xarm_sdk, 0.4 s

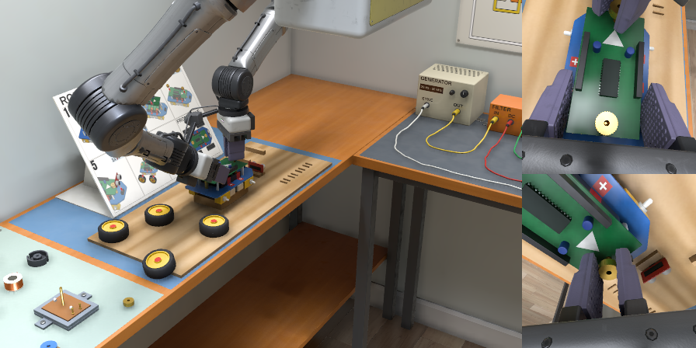R 339 -69 953, 0 0 -100, 82 -57 0, 16. L 340 23 941, -1 -82 -58, -100 1 0, 63. Base. Camera -602 1199 1672, 51 -74 -44, -83 -56 -1
right.set_servo_cartesian([339.1, -69.2, 952.6, -179.9, -0.1, 55.3])
right.set_gripper_position(148)
left.set_servo_cartesian([339.9, 22.6, 940.9, 179.7, -54.9, -90.6])
left.set_gripper_position(571)
base.move(0.0, 0.0, 0.0)

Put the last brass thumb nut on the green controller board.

right.set_servo_cartesian([338.4, -69.4, 945.4, -179.9, -0.1, 55.3])
right.set_gripper_position(64)
left.set_servo_cartesian([340.1, 22.7, 940.9, 179.7, -54.9, -90.6])
left.set_gripper_position(437)
